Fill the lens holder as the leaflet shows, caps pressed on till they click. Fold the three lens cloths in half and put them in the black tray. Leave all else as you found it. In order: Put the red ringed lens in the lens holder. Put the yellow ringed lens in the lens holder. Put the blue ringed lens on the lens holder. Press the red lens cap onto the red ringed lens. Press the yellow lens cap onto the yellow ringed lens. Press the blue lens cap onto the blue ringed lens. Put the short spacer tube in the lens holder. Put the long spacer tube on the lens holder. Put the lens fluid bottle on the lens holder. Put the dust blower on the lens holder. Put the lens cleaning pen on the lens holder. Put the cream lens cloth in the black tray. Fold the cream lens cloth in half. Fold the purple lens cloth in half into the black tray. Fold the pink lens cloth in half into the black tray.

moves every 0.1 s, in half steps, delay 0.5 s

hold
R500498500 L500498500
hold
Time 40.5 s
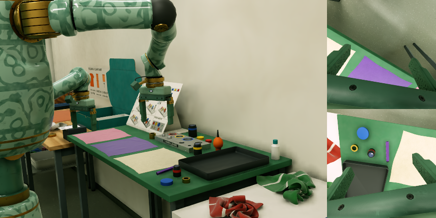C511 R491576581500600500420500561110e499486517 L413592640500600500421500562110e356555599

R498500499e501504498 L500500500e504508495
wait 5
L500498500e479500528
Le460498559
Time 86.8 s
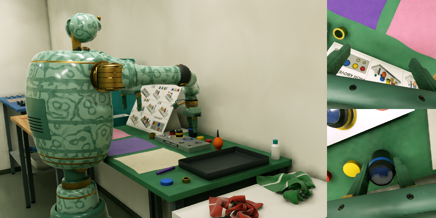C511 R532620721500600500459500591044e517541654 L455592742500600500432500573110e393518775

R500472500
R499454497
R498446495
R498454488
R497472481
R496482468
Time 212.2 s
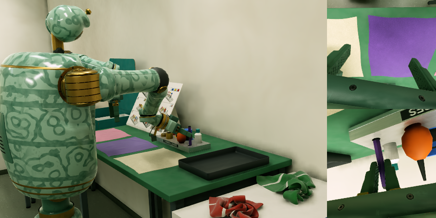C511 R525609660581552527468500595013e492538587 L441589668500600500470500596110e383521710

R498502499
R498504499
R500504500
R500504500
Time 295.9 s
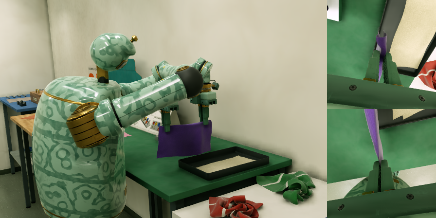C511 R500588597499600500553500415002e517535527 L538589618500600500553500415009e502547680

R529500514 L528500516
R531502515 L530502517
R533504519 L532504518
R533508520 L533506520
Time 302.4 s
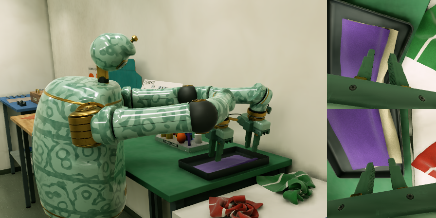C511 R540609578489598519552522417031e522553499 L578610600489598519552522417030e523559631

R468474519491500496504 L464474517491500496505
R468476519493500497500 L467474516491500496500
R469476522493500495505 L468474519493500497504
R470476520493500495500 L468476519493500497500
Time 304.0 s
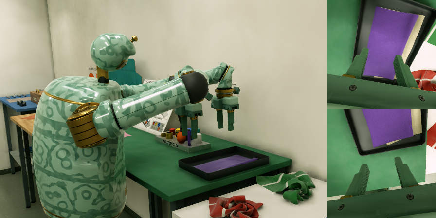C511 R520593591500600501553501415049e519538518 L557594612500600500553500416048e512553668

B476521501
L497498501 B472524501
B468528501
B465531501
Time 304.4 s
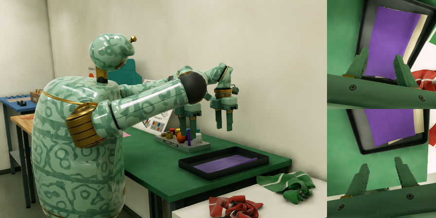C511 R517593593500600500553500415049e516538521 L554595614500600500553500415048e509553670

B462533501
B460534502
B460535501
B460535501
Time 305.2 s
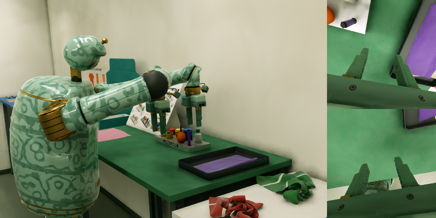C511 R487593620500600500554500416049e487538547 L524594641500600500554500416048e479553696

B471525501
B476522501
B480517501
B485512501
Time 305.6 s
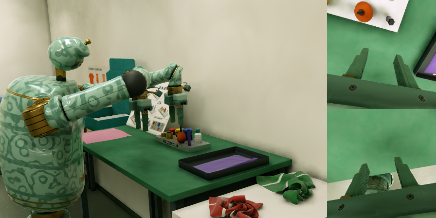C511 R470593635500600500554500416049e470538562 L506594656500600500554500416048e461553711

B491508500
hold
B498504502
B496509506
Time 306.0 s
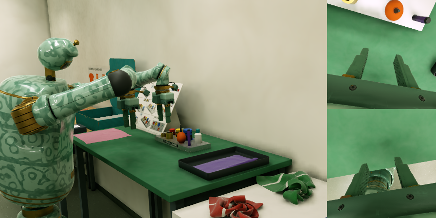C511 R458593645500600500555500416049e459538572 L495594666500600500555500416048e450553721

B492516510
B488522514
B485527517
B483532519
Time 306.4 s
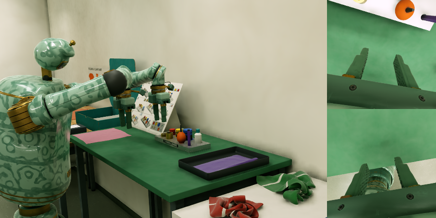C511 R456594647500600500555500416049e456538574 L493595668500600500555500416048e447553724

B481537522
B479540525
B478542527
B477544527
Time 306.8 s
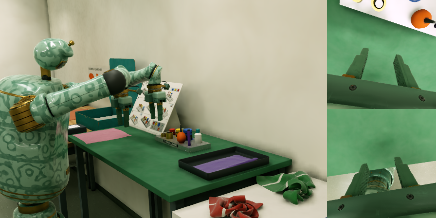C511 R450593660500600500558500419049e453538587 L486594683500600500558500419048e438553736

B477544527
B477543527
B477542527
B479540525
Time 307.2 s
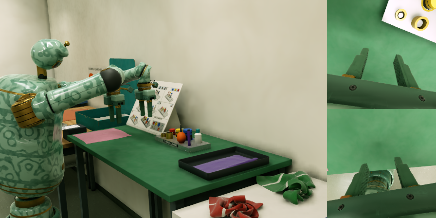C511 R437593684500600500564500423049e446538612 L471594710500600500564500423048e419553759

B481537523
B483532520
B486527517
B489522513
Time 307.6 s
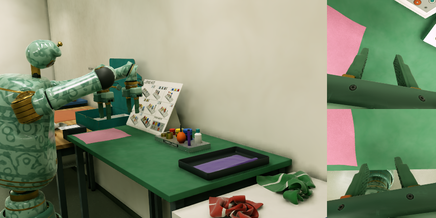C511 R421593709500600500570500429049e435538638 L453594737500600500570500429048e397553782

B492516509
B495509506
hold
hold
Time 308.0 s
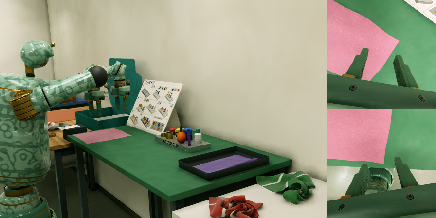C511 R407593727500600500575500433049e426538657 L437594758500600500575500433048e379553799

hold
hold
hold
hold
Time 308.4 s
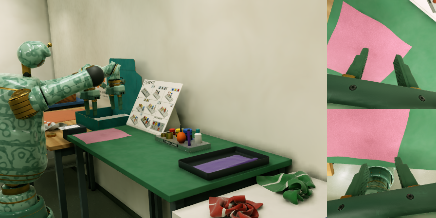C511 R402593733500600500576500435049e423538663 L432594764500600500576500435048e373553804

hold
R494508504500504500500 L497508501500504500500
R486518512500508500500 L496518500500508500500
R479530519500514500500 L493530501500514500500
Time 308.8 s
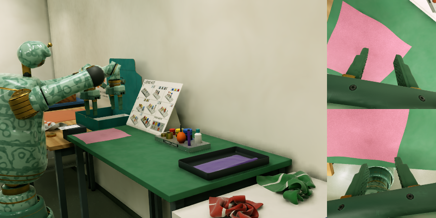C511 R403593733500600500576500435049e423538663 L432594764500600500576500435048e373553804

R475540524500518500500 L492540503500518500500
R469546526500520500500 L491546505500520500500
R469548528500522500500 L490548504500522500500
R469546528500522500500 L490546502500522500500
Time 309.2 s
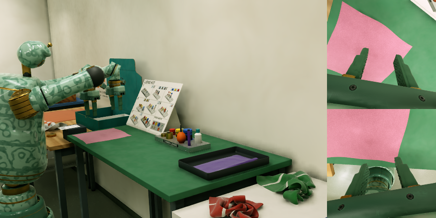C511 R401595734500600500574500433049e423539664 L432596763500600500574500433048e373555804

R472542525502520501500 L492542503500518500500
R477534518502514501500 L492534503500514500500
R484524513501510498500 L496522500500510500500
L498510499501506498500
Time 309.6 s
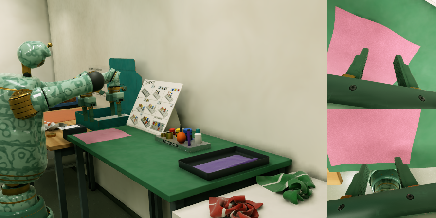C511 R395605740500600499563500422049e421546672 L430606764500600500563500422048e371563806

R497502501
hold
hold
R498506499 L498506499
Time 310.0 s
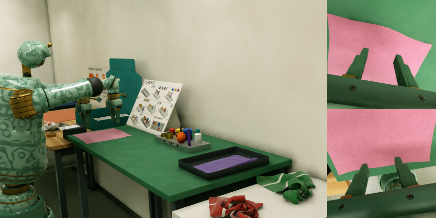C511 R391613744500600500553500415049e418551677 L429614765500600500553500415048e370569807

R498514499 L498514499
R498524499 L500526500
R500532500 L500534500501500503500
R500536500499500502500 L498538499
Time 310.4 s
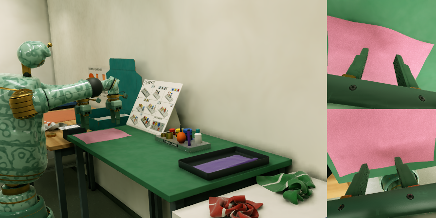C511 R390614744500600500553500415049e418552678 L429615765500600500552500415048e370569807

R498536499 L498536499
R498528499 L499528502
R498518499 L499518502
R498508499 L498508499
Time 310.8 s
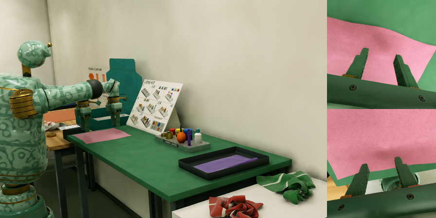C511 R390619744501600500553500415049e418555678 L428620765500600500552500415048e369573806

hold
hold
R500500500
R500502500 L500502500
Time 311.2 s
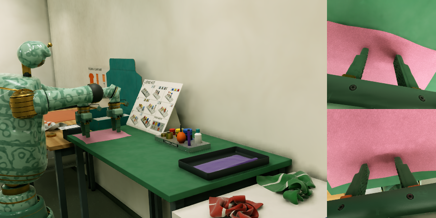C511 R390625744499600499553500415049e418559678 L428626765499600500552501415048e369577806

R498504499 L500504500
R498504499 L498504499
L498504499
R500504500 L498504499
hold
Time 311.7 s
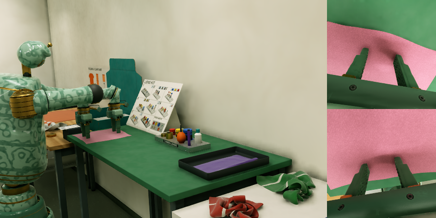C511 R390626745500600500553500415049e418559678 L428627765499600500552501415048e369577806

L498506499
R500504500502500501494 L498506499500500500495
L498504499
hold
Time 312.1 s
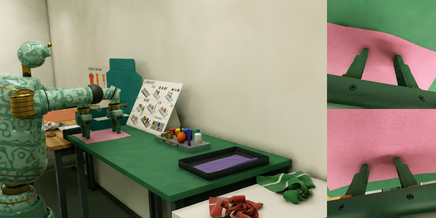C511 R390626745500600500553500415049e418560678 L428628765500600500553500415048e369577806

R497504501500500500500
R497504501500500500495 L498504499500500500493
hold
R500502500502500501494 L498504499499500502495
hold
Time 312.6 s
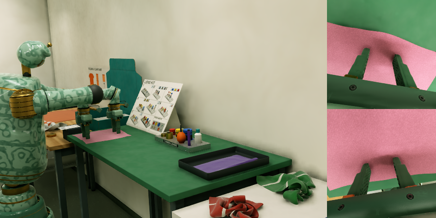C511 R390626744500600500553500415043e418560678 L428628765500600500553500415044e369577806

R500504500500500500494 L500506500500500500494
hold
R499504502500500500494 L497504501500500500494
hold
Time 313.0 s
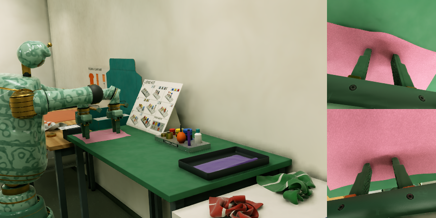C511 R390626744500600500552500415034e418560678 L428628765500600500553500415034e369577806

R500504500502500501494 L500504500500500500494
hold
R497504501500500500493 L500504500500500500492
hold
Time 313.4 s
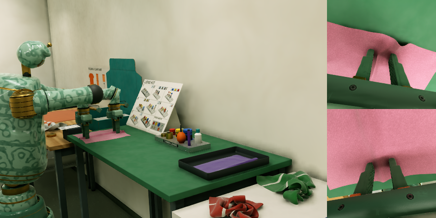C511 R390626744500600500552500415024e418560678 L428628765500600500553500415024e368577806

R499504502499500502494 L498506499500500500494
R500504500499500502494 L498504499500500500494
hold
hold
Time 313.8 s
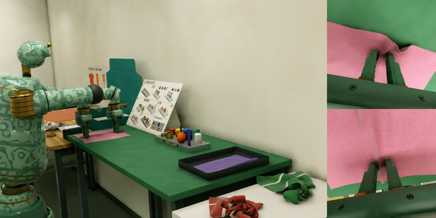C511 R390626744500600500552500415013e418560678 L428628765500600500553500415012e369577806

hold
hold
hold
L501506498
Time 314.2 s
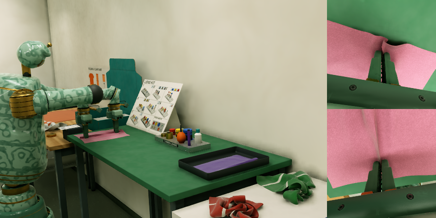C511 R390626745500600500552500415004e418560678 L428628765500600500552500415003e368577806

hold
hold
R500506500 L499504497
hold
R501504498
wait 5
L501506498
hold
L501504498
R500506500
hold
R501504498
hold
L501506498
hold
L500504500
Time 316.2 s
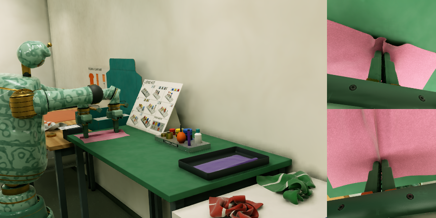C511 R390626745500600500552500415004e418560678 L428628765500600500552500415003e369577806

R500506500
hold
hold
R501504498
L501506498
hold
L501504498
hold
R500506500
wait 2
R501504498
L501506498
hold
L500504500
hold
R500506500
hold
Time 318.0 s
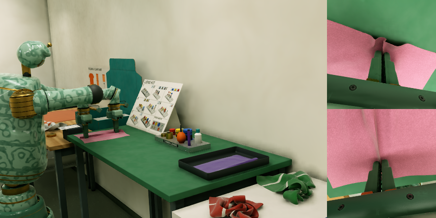C511 R390626745500600500552500415004e418560678 L428628765500600500552500415003e369577806

R501504498
L501506498
hold
hold
R500506500 L501504498
hold
hold
R501504498
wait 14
R500500500 L500500500
hold
R500500500500500500495
hold
R501500498500500500510 L500500500500500500510
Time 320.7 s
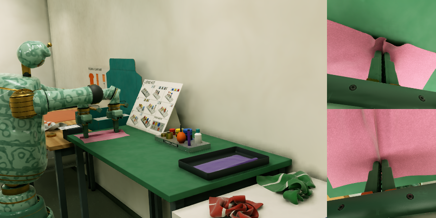C511 R390626745500600500552500415004e418560678 L428628765500600500552500415003e369577806

hold
hold
hold
hold
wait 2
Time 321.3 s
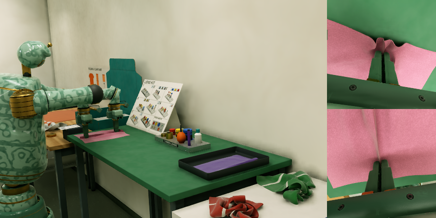C511 R390626744499600500552500415003e418560678 L428628765500600500552500415002e369577806

hold
R498500499500500500494 L501500498500500500494
R498500499500500500494 L501500498500500500494
L498500499500500500495
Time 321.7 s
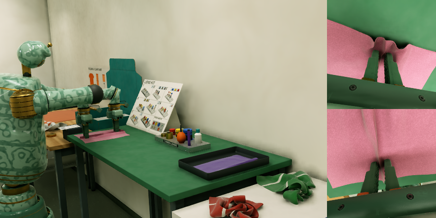C511 R390626744499600500552500415013e418560678 L428628765500600500552500415012e369577806

R500500500500500500495
hold
hold
hold
hold
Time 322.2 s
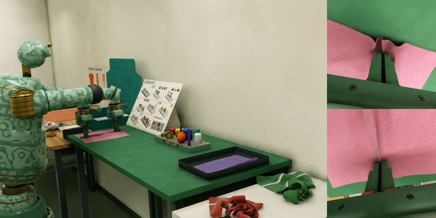C511 R390626744499600500552500415003e418560678 L428628765500600500552500415002e369577806

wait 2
R498500499
L498502499
L498500499
R498496499 L498496499
R498492499 L498494499
R498490499 L500490500
R500488500 L500488500
R500486500 L500486500
R498484499 L498482499
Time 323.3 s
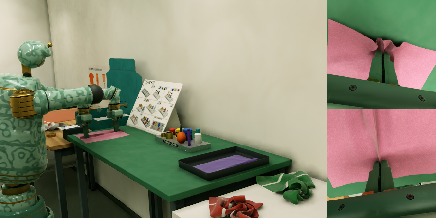C511 R390626744499600500552500415002e418560678 L428628765500600500552500415002e369577806

R498482499 L499480497
R500478500 L501480498
R500478500 L500478500
R498478499 L498476499
